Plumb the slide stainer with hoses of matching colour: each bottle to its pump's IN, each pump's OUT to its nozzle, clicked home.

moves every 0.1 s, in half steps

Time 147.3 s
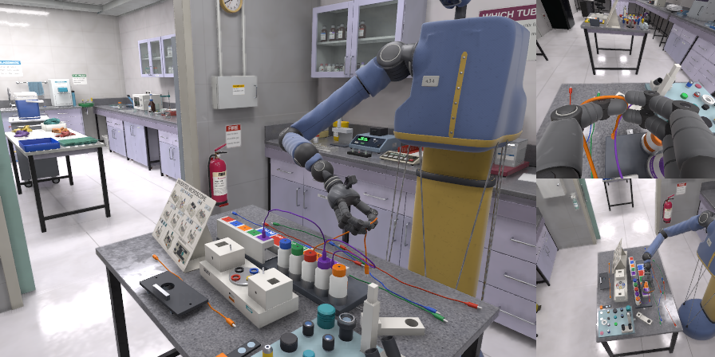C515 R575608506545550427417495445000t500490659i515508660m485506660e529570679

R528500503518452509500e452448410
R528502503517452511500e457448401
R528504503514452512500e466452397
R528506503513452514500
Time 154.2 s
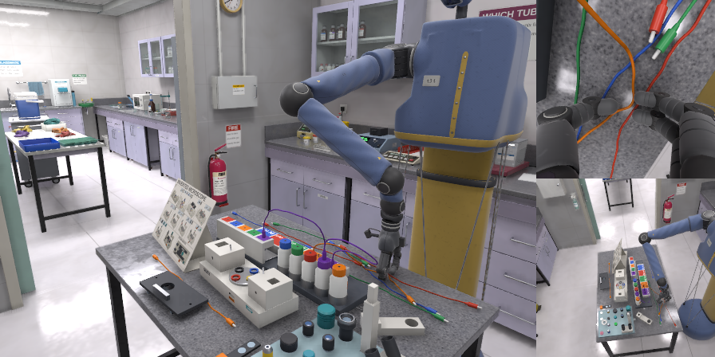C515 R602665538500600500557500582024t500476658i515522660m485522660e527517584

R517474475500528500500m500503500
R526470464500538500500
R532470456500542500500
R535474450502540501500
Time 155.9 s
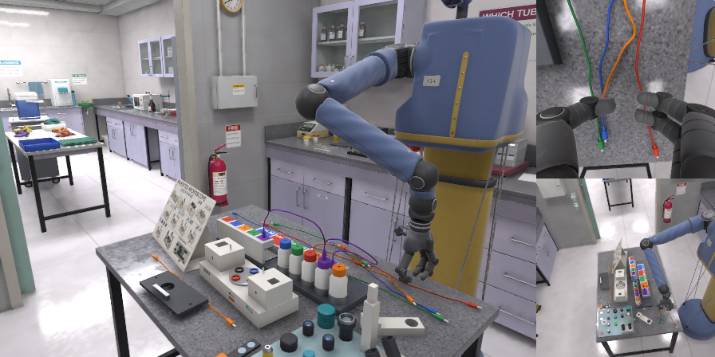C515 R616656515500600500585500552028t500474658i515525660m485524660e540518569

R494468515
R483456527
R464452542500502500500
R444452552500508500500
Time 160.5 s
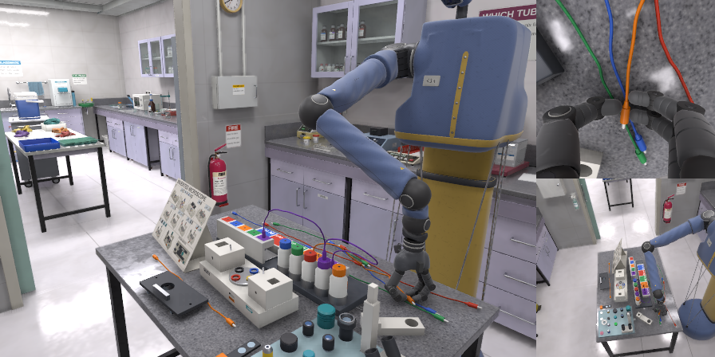C515 R608667504500600500598501520009t500483657i515513660m485516661e543527569

Ri500495500
Ri500495500
Ri500495500
Ri500495500
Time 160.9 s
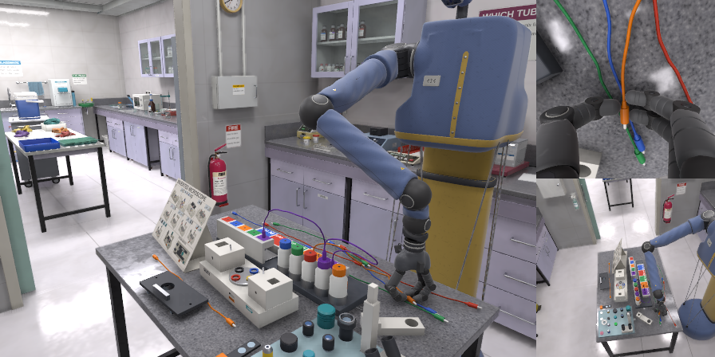C515 R608668504500600500598500520009t500481656i515508661m485516660e543527569

Ri500494500
Rt500500502i500499499m500498499
Rt500503500i500497497m500496498
Rt500506499i500495496m500493497
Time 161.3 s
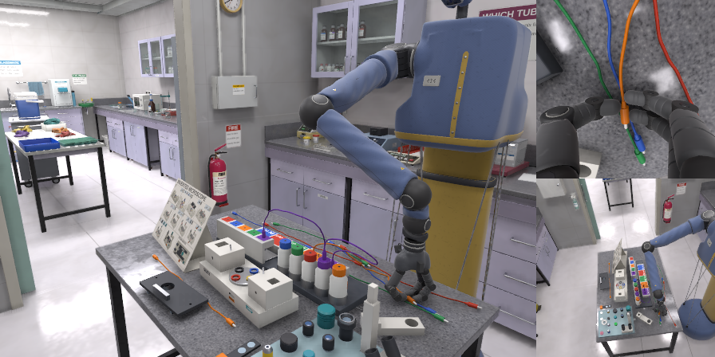C515 R608668504500600500598500520007t500482656i515507660m485516660e543527569

Rt500506498
Rt500506499
R504498500
R504494500i500494497
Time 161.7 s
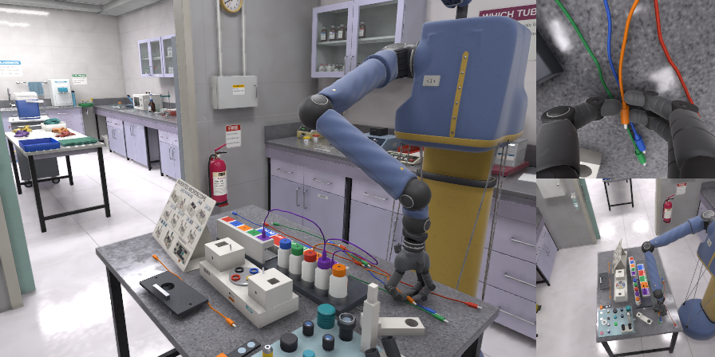C515 R608667504500600500598500520006t500483656i515507660m485515660e543527569

R504486500m500494497
R504480502t500505499
R502476501t500504499i500495498m500495498
R503476499
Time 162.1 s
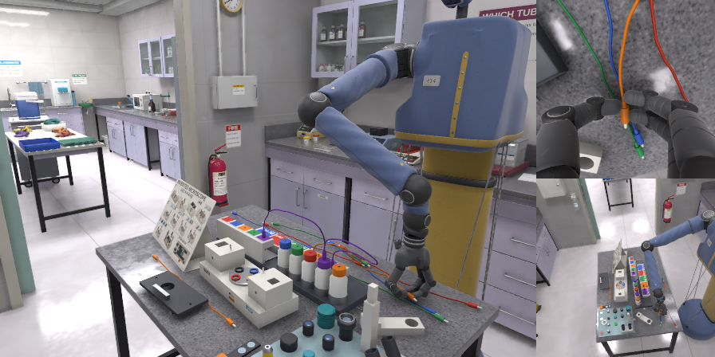C515 R608664504500600500598500520006t500483657i515507661m485515660e542525570

R503478499
R502484501m500494498
hold
hold
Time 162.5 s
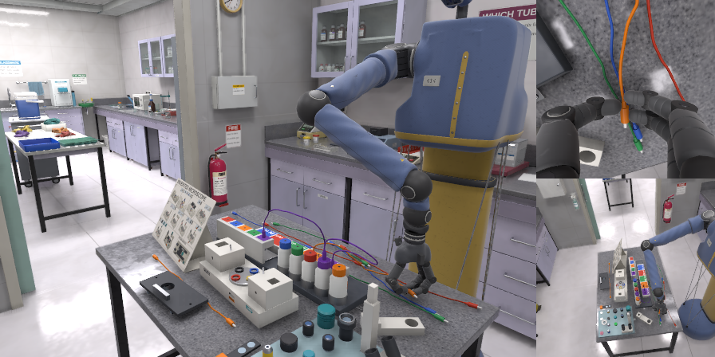C515 R608661504500600500598500520006t500483658i515507661m485515661e541523570

hold
hold
R500486500500506500500
R496474498500514500500
R489468499500532500500
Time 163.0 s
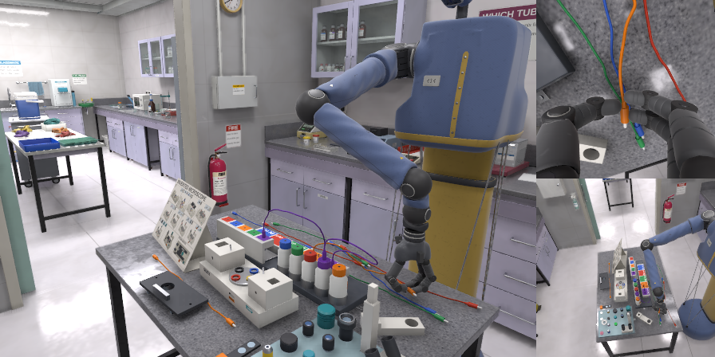C515 R608659504500600500599500516006t500483658i515507661m485515661e540522570

R483468498502550501500
R475470496507558499500t500506498i500494497m500494497e491500509
R472470492514560498500
R473470491521558495500t500507497i500493496m500493496e506498492
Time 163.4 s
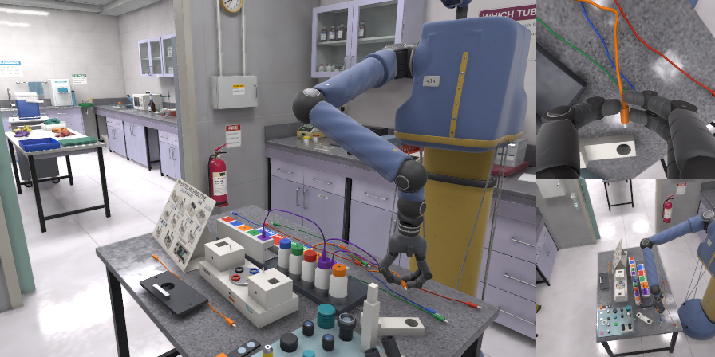C515 R602652503501600504597500475005t500483658i515506661m485515661e538522573

R478472491527556491500e512472477
R479470489527552487500e514450464
R480468487526550484500e509448471
R479466489525550482500t500507497i500493496e500466487
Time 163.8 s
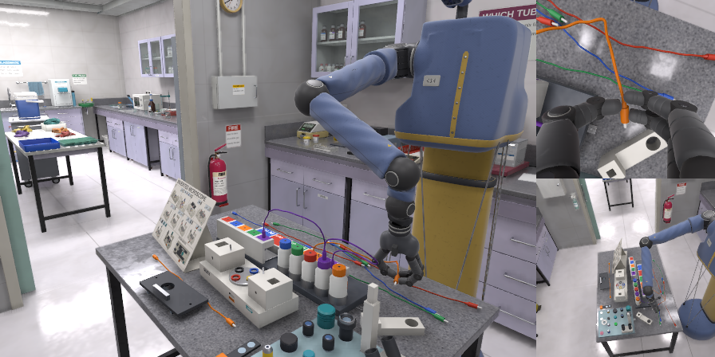C515 R598646501515597520579500439005t500483658i515506661m485515661e539513568

R480464490524550479500
R480462490521548477500e487506516
R482464491519546476500e485498517
R488462489516546474500e477510526
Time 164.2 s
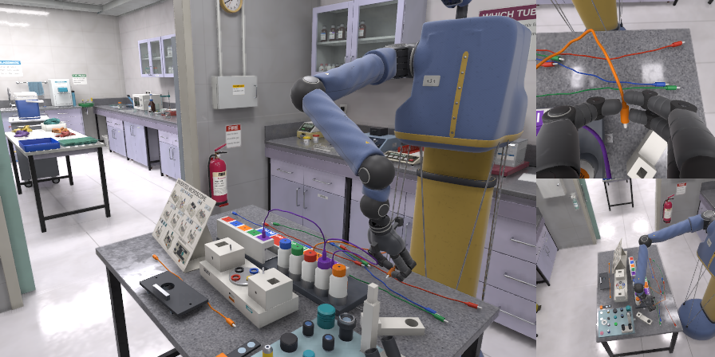C515 R593638499539588525552502414005t500483658i515506661m485515661e536511571

R489462490515546472500
R488460494512546472500
R488460494510546472500
R489460494507546470500
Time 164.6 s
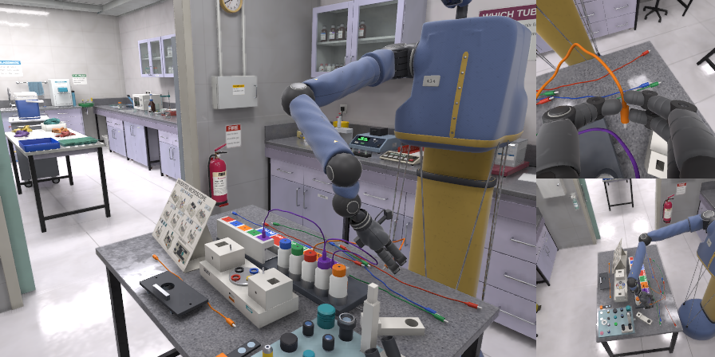C515 R591629496563576515520503402005t500483658i515506661m485515661e527518584

R491460495502544470500
R493462496500544470500
R493462496500544470500
R493462496497544471500
